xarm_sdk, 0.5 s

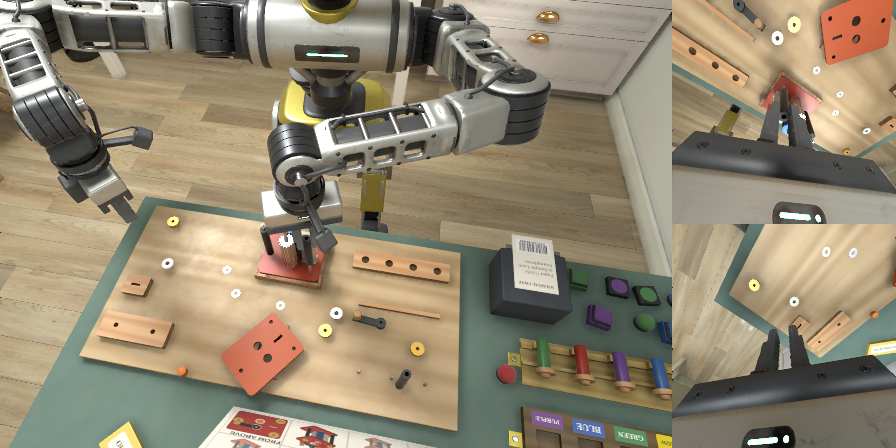R 401 -322 184, 0 0 -100, 71 71 0, 15. L 430 -12 170, -1 0 -100, 26 -96 -1, 13. Base. Camera 758 60 742, -53 -4 -84, -7 100 0
right.set_servo_cartesian([401.3, -322.0, 184.3, 179.9, -0.1, 134.9])
right.set_gripper_position(113)
left.set_servo_cartesian([430.5, -11.7, 169.5, -179.7, 0.2, 15.3])
left.set_gripper_position(101)
base.move(0.0, 0.0, 0.0)

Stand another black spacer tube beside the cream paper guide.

right.set_servo_cartesian([401.5, -322.0, 184.3, 179.9, -0.1, 134.9])
left.set_servo_cartesian([430.8, -11.7, 121.5, -179.8, 0.2, 15.3])
left.set_gripper_position(0)
base.move(-0.1, 0.0, 0.0)
